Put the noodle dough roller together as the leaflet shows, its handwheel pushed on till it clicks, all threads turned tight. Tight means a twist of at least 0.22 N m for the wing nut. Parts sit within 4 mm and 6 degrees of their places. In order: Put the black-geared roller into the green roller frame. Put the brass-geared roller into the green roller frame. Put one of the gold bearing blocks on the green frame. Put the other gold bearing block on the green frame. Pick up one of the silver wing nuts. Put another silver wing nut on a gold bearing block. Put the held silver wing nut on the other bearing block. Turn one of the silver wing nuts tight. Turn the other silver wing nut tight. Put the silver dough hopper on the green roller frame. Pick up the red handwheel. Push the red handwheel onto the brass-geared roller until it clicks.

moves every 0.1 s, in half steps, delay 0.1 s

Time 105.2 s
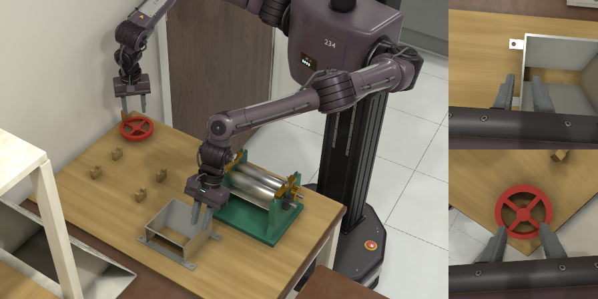C543 R435836656500600500402500480046e478744712 L489837536479593469417500556024e573741559

R502552500500498502500e490526486 L496526492502498500500e492538500
R502570500e490542486 L494532488e488546500
R502572502e490542484 L496534488
R502558502e492534484 L498528492
R502534500e494524486 L500516496
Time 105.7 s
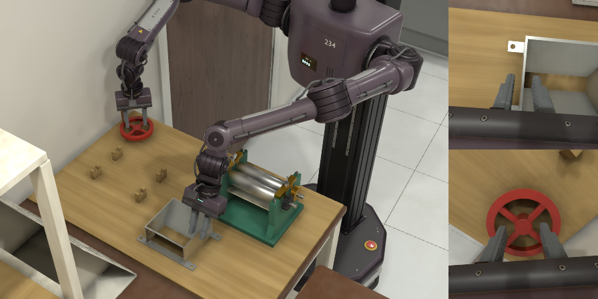C543 R435851656500600500402500479046e476751710 L487844534480593469417500556024e571749559

Re496510488 L502504498
hold
hold
R504500502500500500460 L504500500500500502476
R504498500500500500460
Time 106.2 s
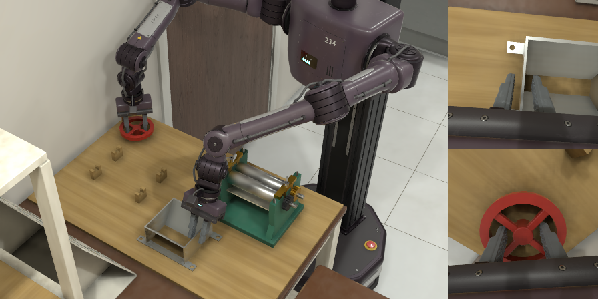C543 R435856656500600500402500479046e475754710 L487847533479593469417500556024e570750560

R504498500500500500460
hold
hold
R502498502500500500465
hold
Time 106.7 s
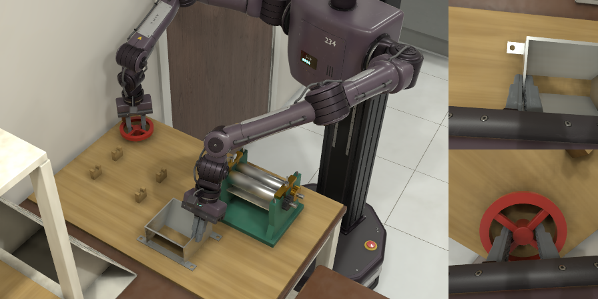C543 R435856656500600500402500479033e475754710 L487847533479593469417500556003e570750560

L502496500500500500500
hold
hold
hold
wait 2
R502478500e500504496 L504478502
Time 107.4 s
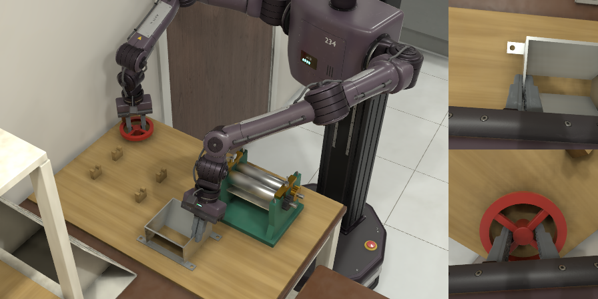C543 R435856656500600500402500479033e475754710 L487847533479593469417500556003e570750560

R504456500 L506456502
R508434492498500498500 L514428500
R516424482494500492500 L524408500
R526448464488498484500 L534402500504500502500
R536480448482496476500 L542404498
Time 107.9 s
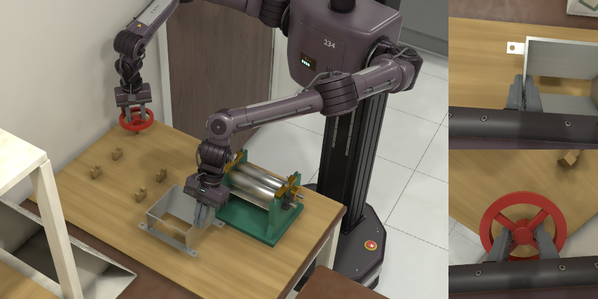C543 R436843653504600496402503479033e476752713 L490830533479593469417500556003e574741558

R540496442478496472500 L544404498504500500500
R538498440476498472500 L546404504504500500500
R540498444478498472500 L554408512506500504500e558446488
R544494448478496472500 L562416522506500506500
R546490450478496472500 L570426532508500508500
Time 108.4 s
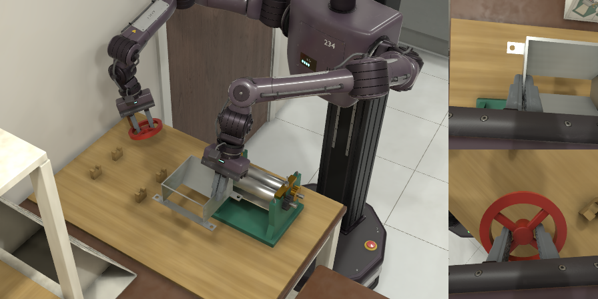C543 R446842638531592477407525473033e475754707 L503805534477593473417496556003e590725553

R546488452480498472500 L574438542510498512500
R548484456480498472500 L578454552510496514500
R550480460480496472500 L580468560510498514500
R552476466482496470500 L584484562506498508500e578500486
R554474468482496470500 L586498558500498500500e558494498
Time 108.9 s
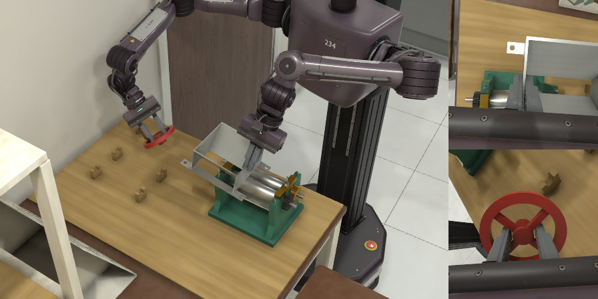C543 R459839625555575463417543464033e474758702 L523792547467592479418483554003e615720546

R554472470482496470500 L582516550492500490500e528478512
R556470472482496470500 L572530540486500484500e500468522
R558472468484498470500 L552530526486502484500e482466526
R560474464484500468500 L532520512490502486500e480470524
R562478460482500468500 L516508504e486484514
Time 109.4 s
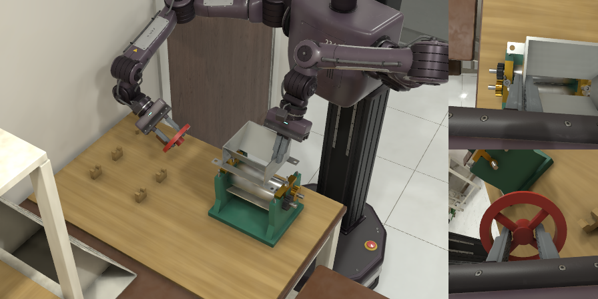C543 R474832616574549454433558453033e473763700 L541797558477592469417498556003e622713550

R562482458484502468500 L508502500e496498504
R564484452484502468500
R564486450484504470500
R562490450486506470500
R558494452486506472500
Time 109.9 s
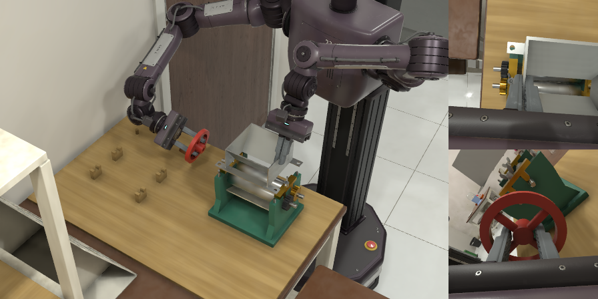C543 R490828603583517448451568445033e475776700 L542798558479593469417500556003e621711552

R546496460490504476500 L502498502
R532498472494504484500
R518498486496504492500
hold
hold
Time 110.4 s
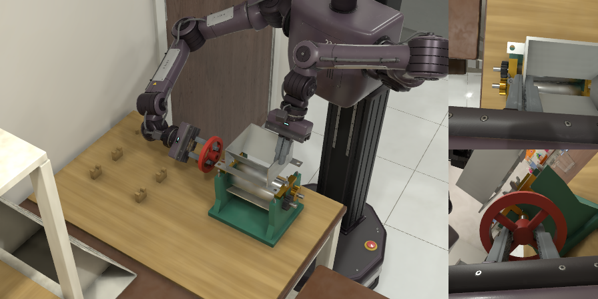C543 R499827595583500444461571441033e479789699 L542798558479593469417500556003e621711552

hold
L502514502
L504530502502498502500
L504538502
L504536500
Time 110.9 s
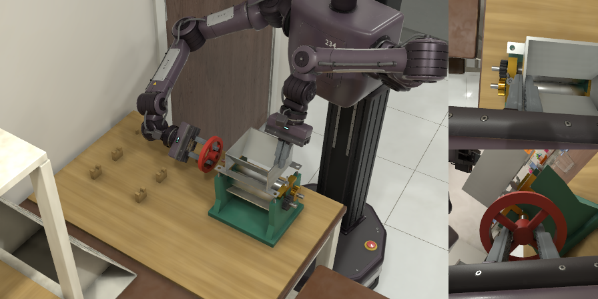C543 R499827595583500444461571441033e479789699 L542803558479593469416500555003e620712551

L504528502
L502518502
L502508502
hold
hold
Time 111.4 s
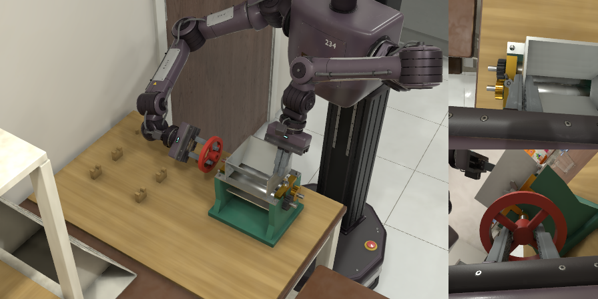C543 R499827595583500444461571441033e479789699 L542809558479593469417500555003e617715549

L502498500500500500521
hold
hold
hold
hold
L504500502
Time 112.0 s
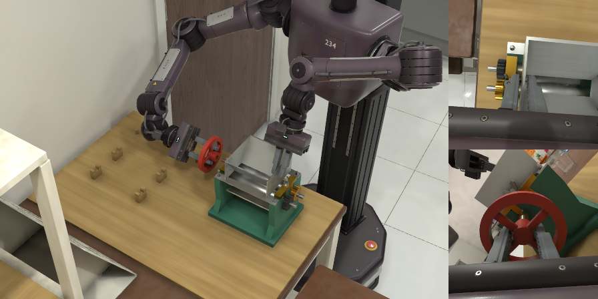C543 R499827595583500444461571441033e479789699 L542809558479593469417500555018e617715549

L504496502
L506482506
L510466512
L516450518e520476516
L516438522500500500540
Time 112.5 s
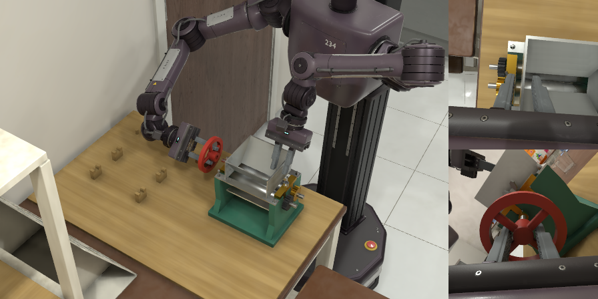C543 R499827595583500444461571441033e479789699 L543806559479593469417500555024e618714550

L516428522500500500540e528468526
L514426518500500500540e532460536
L510436510500500500540e526468532
L504454504500500500529e514484518
L502476500
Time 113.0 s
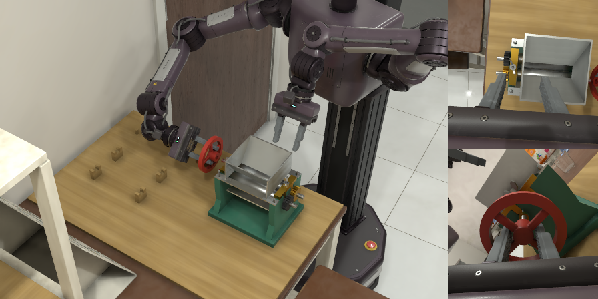C543 R499827595583500444461571441033e479789699 L546787564479593469417500555055e627704558

hold
hold
hold
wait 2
L502498500
hold
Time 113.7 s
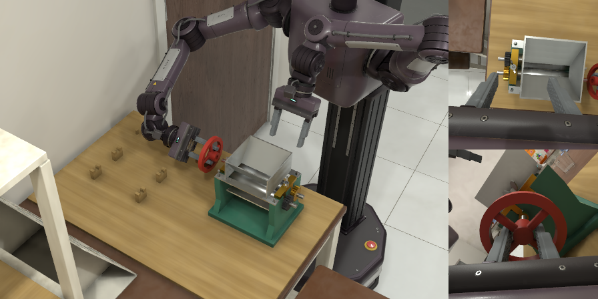C543 R499827595583500444461571441033e479789699 L546784564479593469417500555070e628704558

hold
R516498492500498500500
R528498484502498500500
R528498484
R522498488
